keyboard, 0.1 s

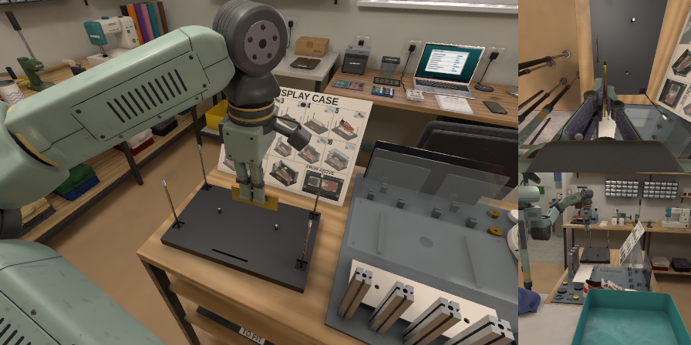R -9 307 313, 1 100 0, 35 -1 94, 3. Base. Head -4 40. Camera 538, 0 64 76, 100 0 0

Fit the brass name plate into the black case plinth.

> a19 f12 w1 x3
